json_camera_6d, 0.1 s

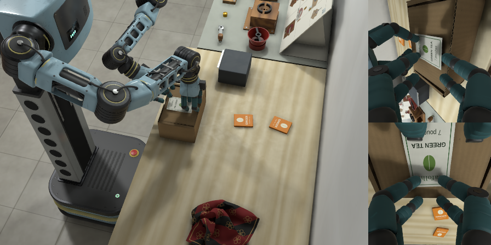R 32 -65 1544, 11 61 79, 23 -79 57, 24, tips 18 -20 131, 19 20 131, -19 19 131, -19 -19 131. L -64 -103 1549, 76 52 39, -60 34 73, 33, tips 18 25 131, 19 -24 131, -19 -25 131, -19 24 131. Base. Camera 1311, -4 -59 -80
{"right": {"position": [0.032, -0.065, 1.544], "rotation": [-0.967, -0.117, 0.226, 0.229, -0.786, 0.574], "gripper": 0.024, "thumb": [0.018, -0.020, 0.131], "index": [0.019, 0.020, 0.131], "middle": [-0.019, 0.019, 0.131], "ring": [-0.019, -0.019, 0.131]}, "left": {"position": [-0.064, -0.103, 1.549], "rotation": [-0.247, 0.787, -0.565, -0.595, 0.336, 0.730], "gripper": 0.033, "thumb": [0.018, 0.025, 0.131], "index": [0.019, -0.024, 0.131], "middle": [-0.019, -0.025, 0.131], "ring": [-0.019, 0.024, 0.131]}, "base": [0.000, 0.000, 0.000]}

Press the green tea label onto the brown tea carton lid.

{"right": {"position": [0.032, -0.061, 1.549], "rotation": [-0.966, -0.115, 0.231, 0.231, -0.787, 0.572], "gripper": 0.008, "thumb": [0.019, -0.017, 0.130], "index": [0.019, 0.017, 0.131], "middle": [-0.019, 0.019, 0.131], "ring": [-0.019, -0.019, 0.131]}, "left": {"position": [-0.063, -0.103, 1.549], "rotation": [-0.247, 0.787, -0.565, -0.596, 0.336, 0.729], "gripper": 0.032, "thumb": [0.018, 0.025, 0.132], "index": [0.019, -0.023, 0.131], "middle": [-0.019, -0.024, 0.131], "ring": [-0.019, 0.024, 0.131]}, "base": [0.000, 0.000, 0.000]}
